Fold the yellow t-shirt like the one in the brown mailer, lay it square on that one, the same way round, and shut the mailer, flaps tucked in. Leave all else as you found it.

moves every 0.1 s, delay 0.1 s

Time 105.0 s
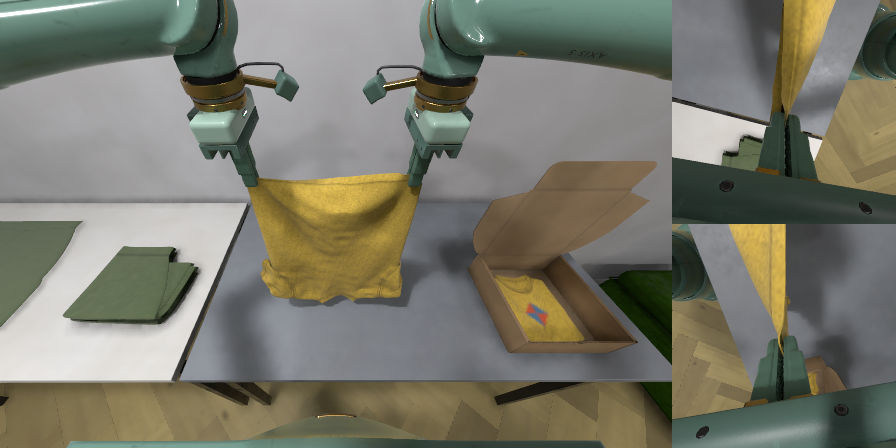C545 R534554332500600509499491600003e597507292 L464556331500600509501509400002e401510292 E500545

hold
hold
hold
hold
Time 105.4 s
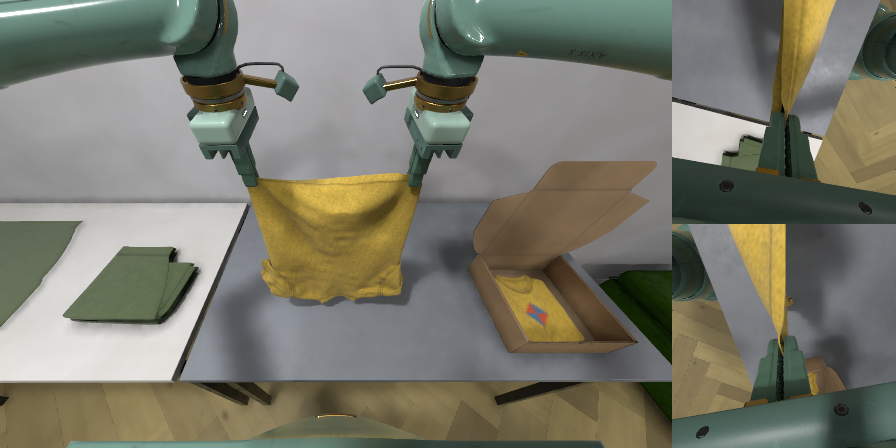C545 R534554332500600509499491600003e597507292 L464556331500600509501509400002e401510292 E500545

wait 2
R501499490498500500500 L500499491498500500500
R501500481497500500500 L500500482497500500500
R501500477496500499500 L500500477496500500500
R501499477496500499500 L500500476496500500500
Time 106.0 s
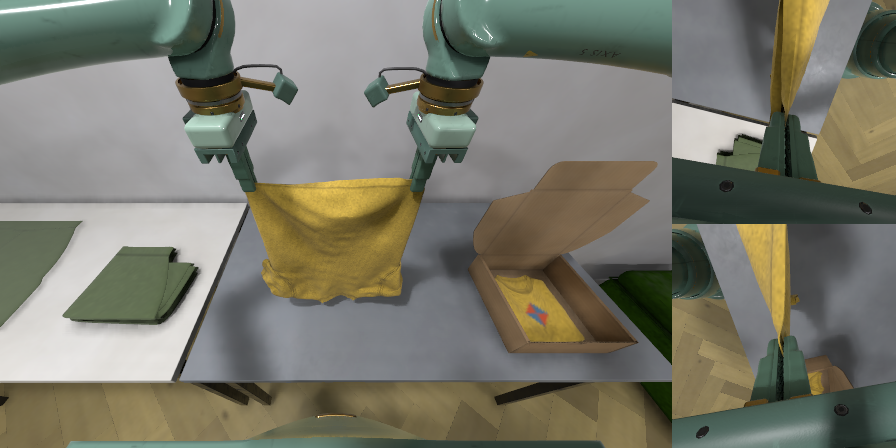C545 R534555326500600506499494600003e598506291 L464556325500600506501506400002e399509291 E500545

R501499478496500500500 L500500477495500500500
R500500478495500500500 L500500478495500500500
R501500478495500500500 L500500478496500500500
R501500477496500500500 L500500477496500500500
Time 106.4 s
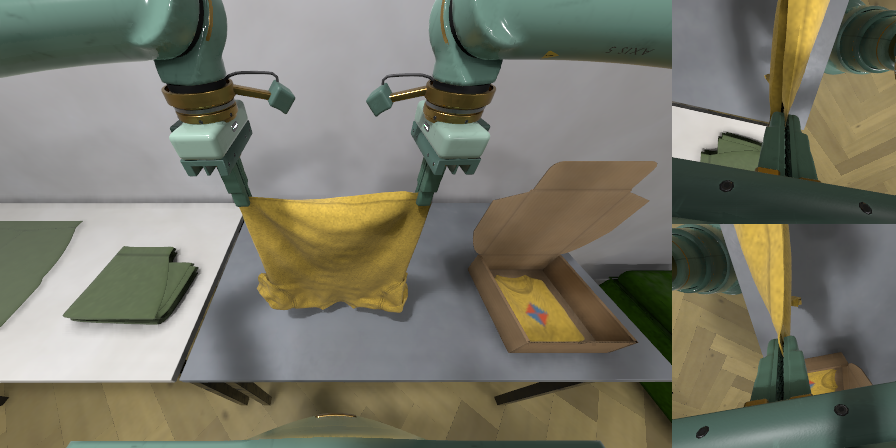C545 R534555317500600499499501600003e600504289 L464556316500600500501500400002e397508288 E500545

R501500477496501500500 L500500477496500500500
R501500477496500500500 L500500478495500501500
R500500478495500500500 L500500478495500501500
R500499478496500500500 L500500478496500500500
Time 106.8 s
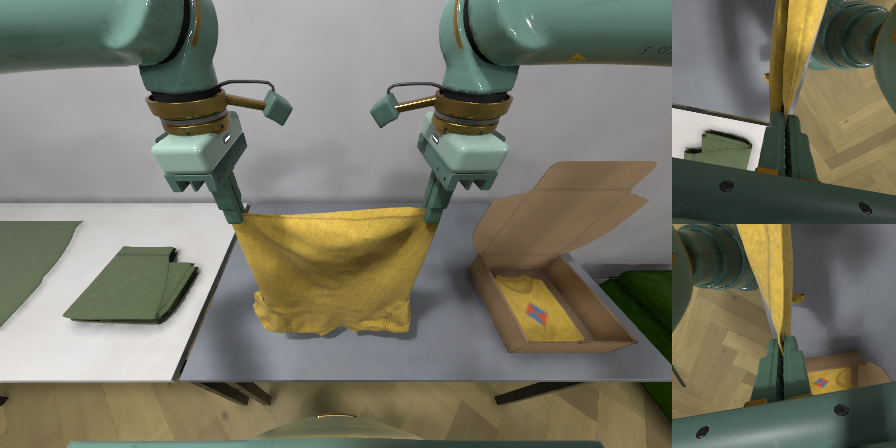C545 R535555308500600494499506600003e602503287 L464556307500600494501494400002e396506287 E500545

R500500478496500500500 L500500478496500500500
R500500477496500500500 L500500478496500500500
R501500478495500499500 L500500478496500500500
R501500479495500500500 L500500479495500500500
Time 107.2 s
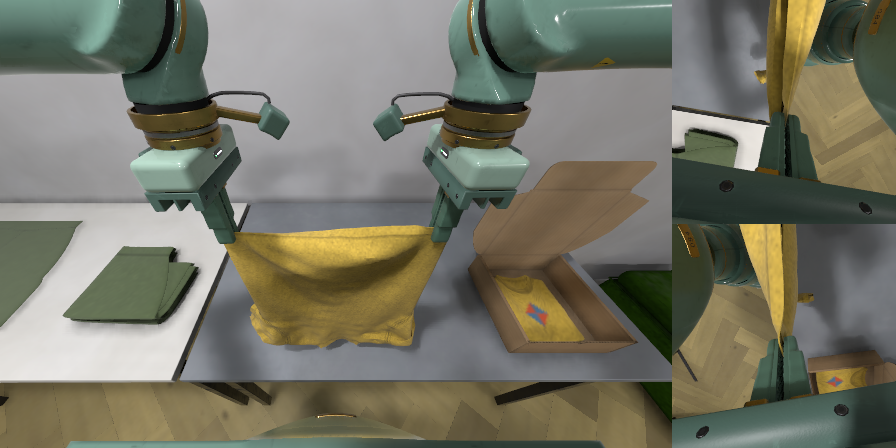C545 R535555297501599487499513599003e604502285 L464557297500599488502488401002e394505285 E500545

R501501482496500500500 L500502482
R501503486 L500504486497501500500
R500504488498500500500 L500504488
R500504489498500500500 L500504488498500500500
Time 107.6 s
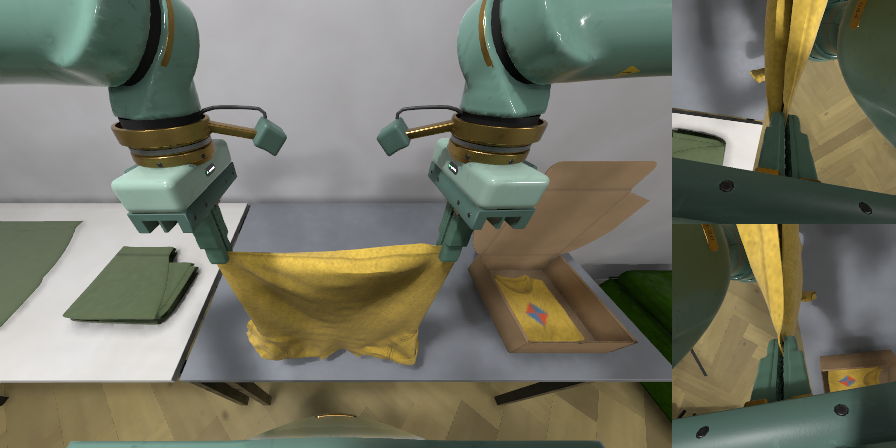C545 R535556292500599484499516599003e605502284 L464558291500599484501484401002e393505284 E500545

R500504488498500500500 L500504489498500500500
R500504488498500500500e501498498 L500504489497500500500
R500504488497500500500e500496497 L501504488
R500504489e500496497 L500504488498500500500
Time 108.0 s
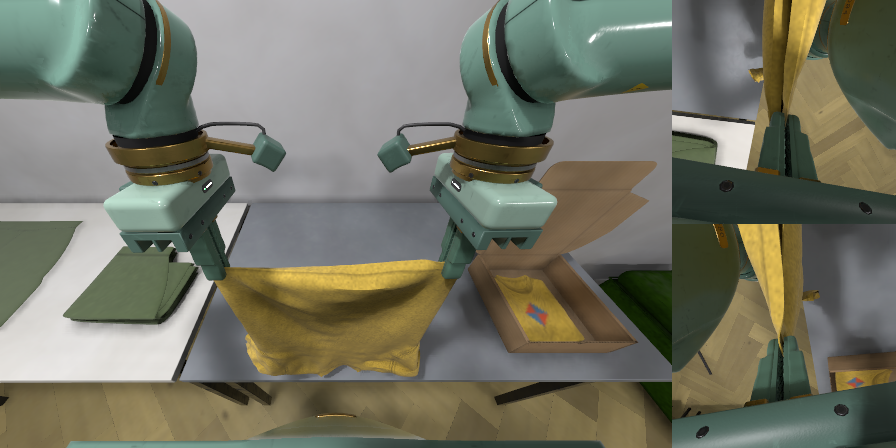C545 R535558287500598481499519598003e605501283 L464560287500598482501482402002e393505284 E500545

R500504488498500500500e500497498 L500504489498500500500
R500505489498500500500e501499499 L500505490497500500500
R500508495 L500508495
R501511502 L500512502
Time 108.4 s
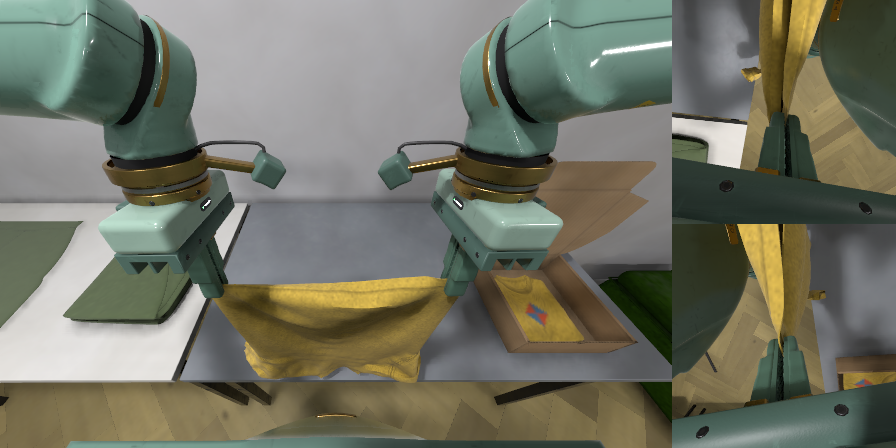C545 R535561284500598479499521598003e605501283 L464562283500598479501479402002e393507285 E500545

R500513506 L500513506
R500513506 L500513506
R500513505 L500513505
R500513506 L500514506
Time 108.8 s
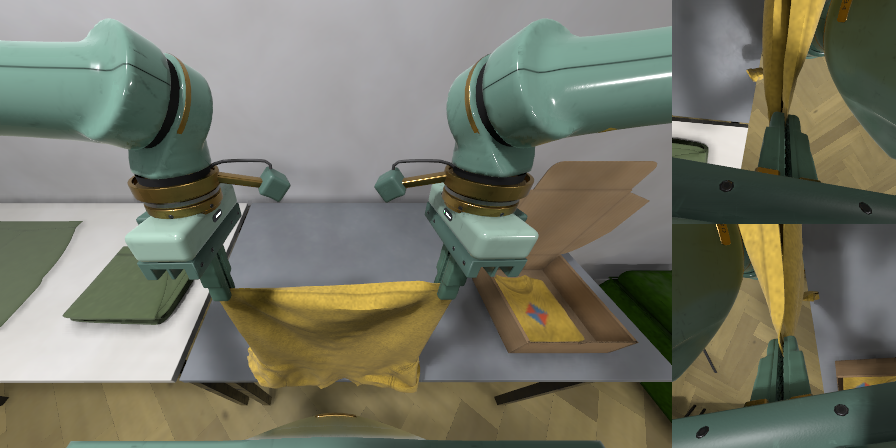C545 R535567286500598479499521598003e605504285 L464569286500598479501479402002e393511287 E500545

R500515510 L500514510
R500515514 L499515515
R500516516 L499515517501500499500
R500515516 L500514516
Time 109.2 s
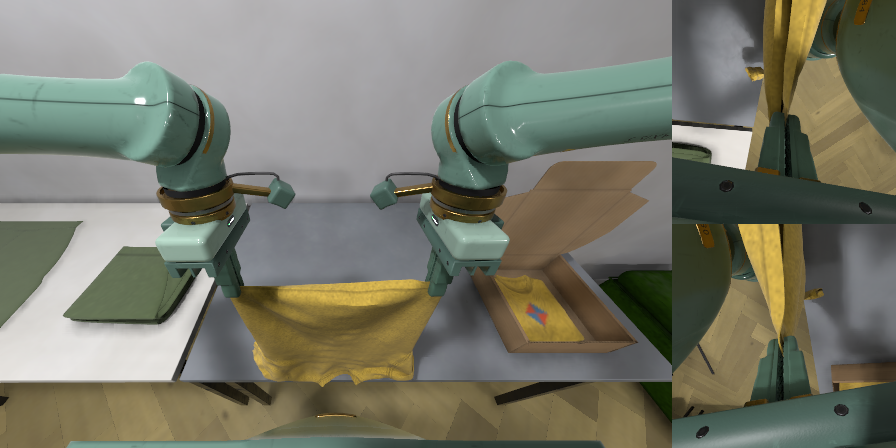C545 R535574292500598479499521598003e604509288 L464575292500598479501479402002e393516289 E500545

R500509510501500500500 L500509510501500500500
hold
hold
hold
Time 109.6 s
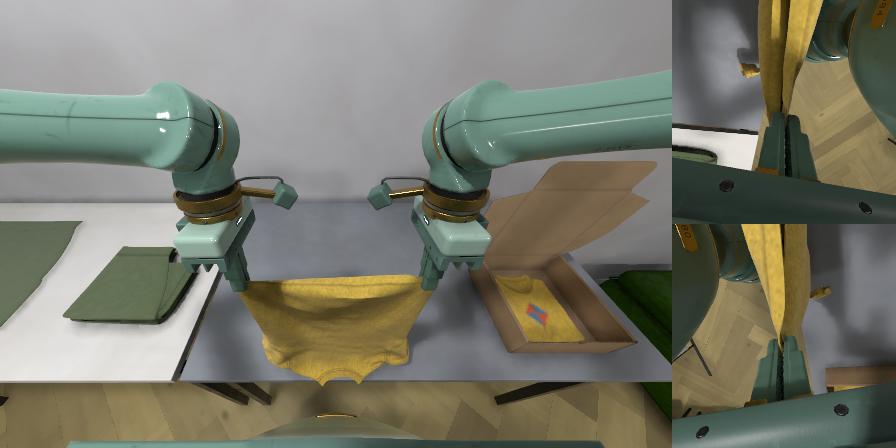C545 R535576294500598480499520598003e604511290 L464577294500598480501480402002e393517290 E500545

hold
R500506507 L500506507
R500513513 L500512514
R500516517 L500516517501500500500
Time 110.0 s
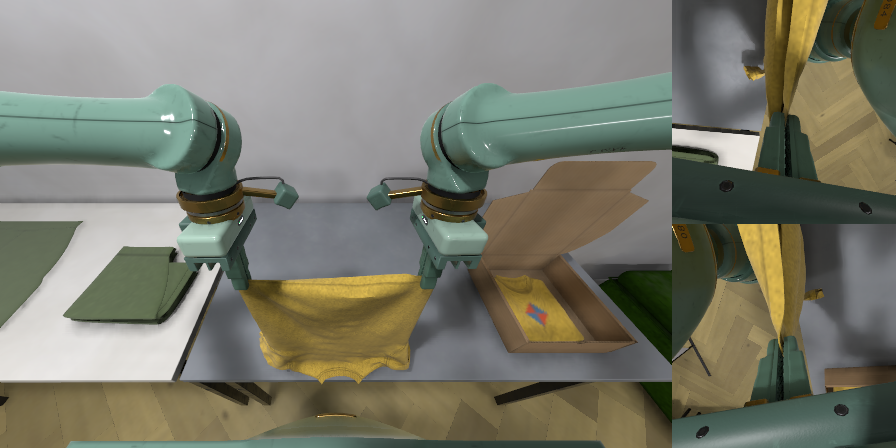C545 R535578297500598479499521598003e604513291 L464580296500598479501479402002e394519291 E500545

R500515517501500500500 L500515518
R500515517 L499515516
R500516516 L499515516
R499516516501500500500 L500515517
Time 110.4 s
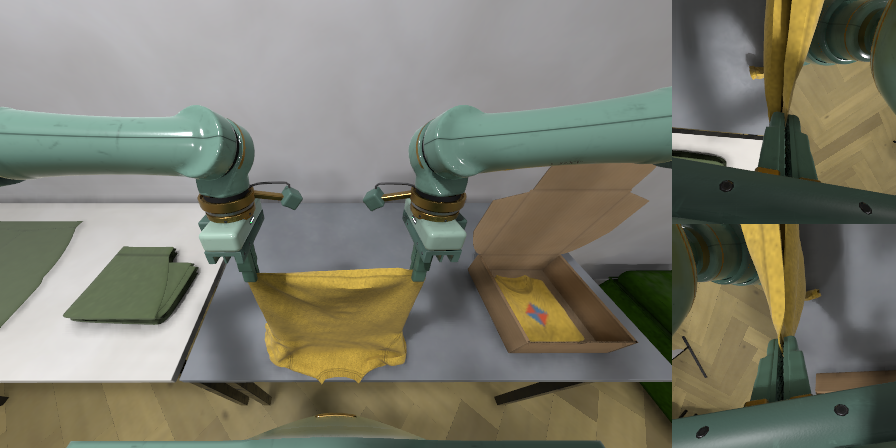C545 R535586305501598480499520598003e602518294 L464587305500598480501480402002e395524293 E500545

R499515517 L500515517501500500500
R500515517 L500515517
R500515516501500500500 L499516517
R500515516 L499515517501499500500
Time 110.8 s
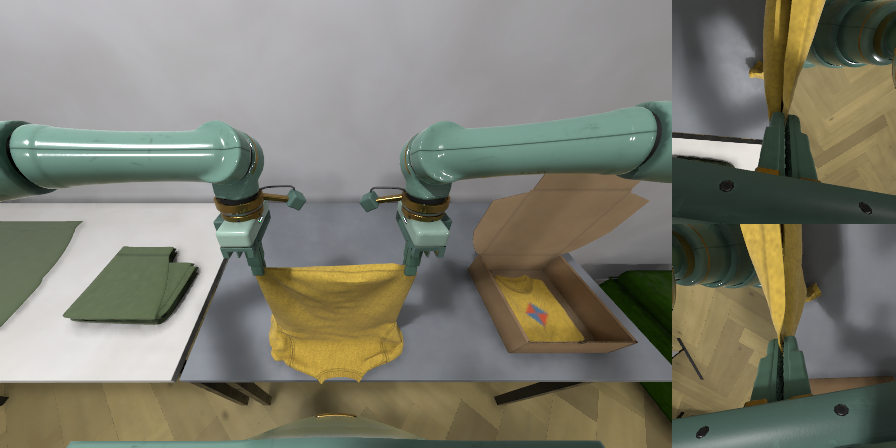C545 R535592312501598481499519598003e600523296 L464594312500598481501481402002e397529295 E500545

R500516516 L500515517
R500516516501500500500 L500515516501500500500
R500515516 L500515516
R500515516 L499515516
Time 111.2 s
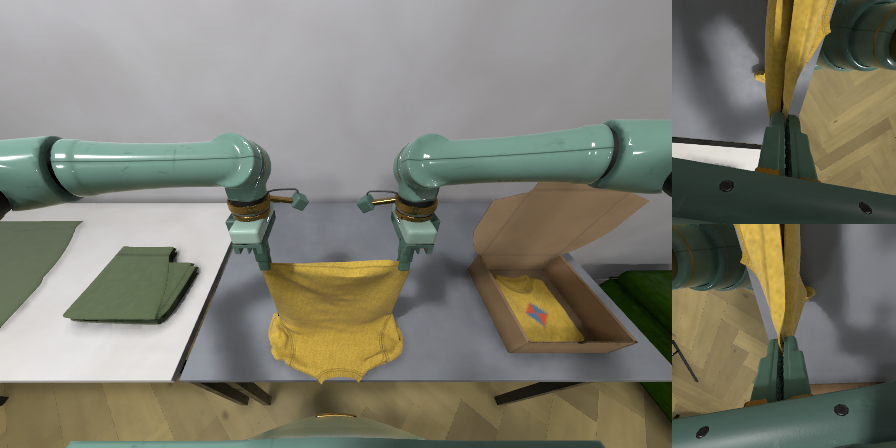C545 R535599320501598482499518598003e598528299 L464601319500598481501481402002e399534297 E500545

R500514515 L500515515501500500500
R500514514 L500514515
R500514514 L500514515
R500515515 L499514516
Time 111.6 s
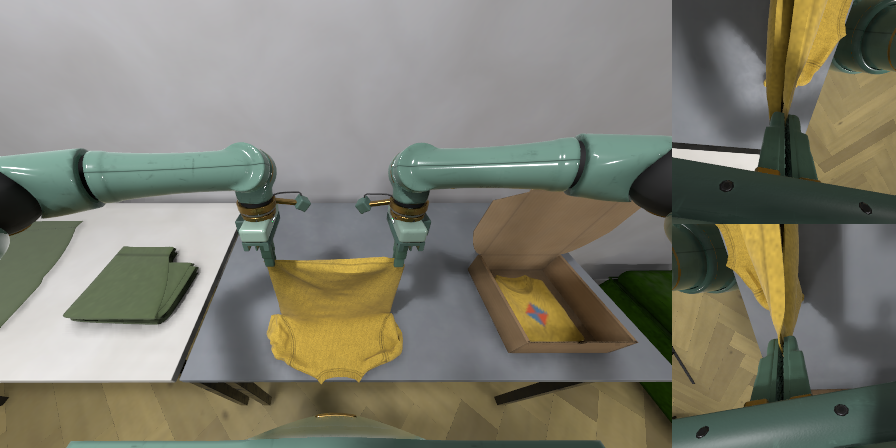C545 R535605326501598482499518598003e595533301 L464607326500598482501482402002e402538299 E500545

R499515515 L500514515
R499514515 L500514515
R500514514 L500514515
R500514514 L500514515
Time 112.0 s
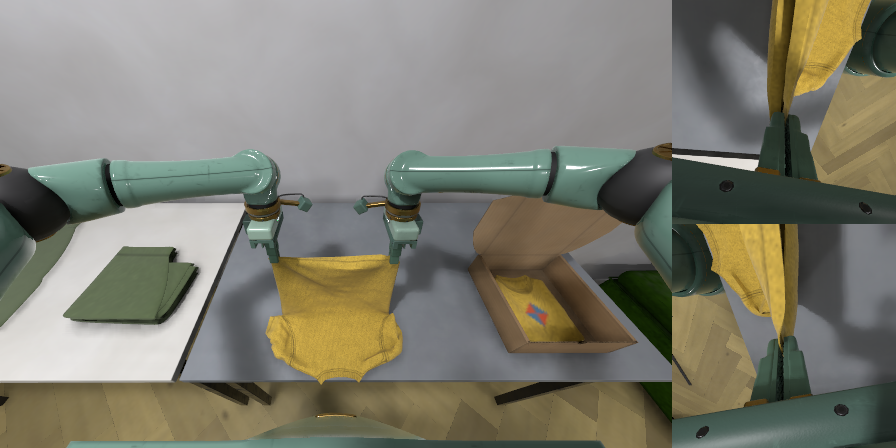C545 R535612333501598482499518598003e592538303 L464613332500598482501482402002e405543301 E500545

R500514514 L499514515
R500514515 L499514515
R499515515 L500515515
R499515515 L500514515
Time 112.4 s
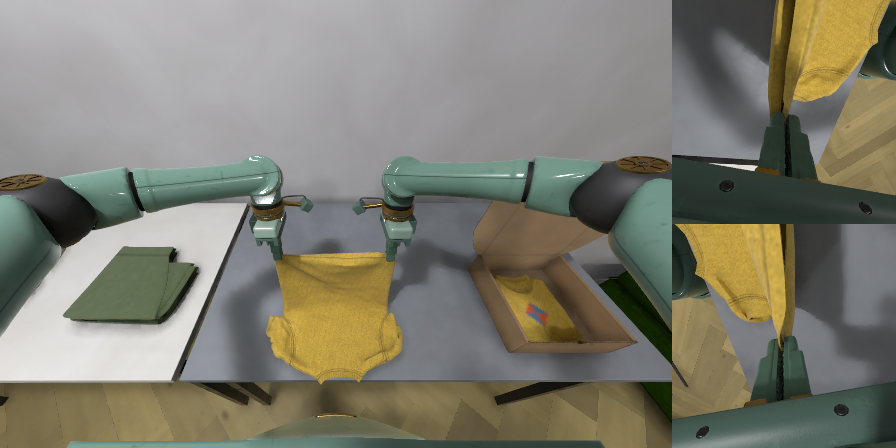C545 R535618339501598482499518598003e587543304 L464620339500598482501482402002e410547302 E500545

R500514515 L500514514
R500514514 L499514515
R500514514 L499515515
R500514514 L500514515
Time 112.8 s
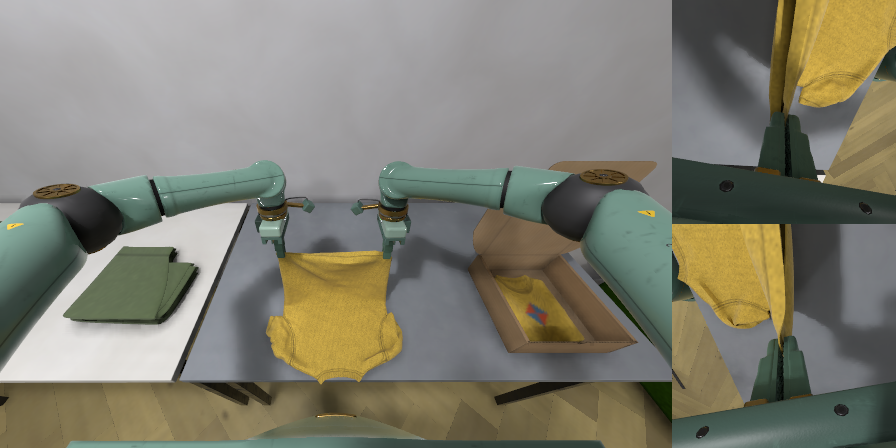C545 R535624346501598482500518598003e582548305 L463626345500598482501482402002e415552304 E500545

R500514515 L500514515
R500514515 L500514515
R500513513 L500514513
R500508508 L500508508
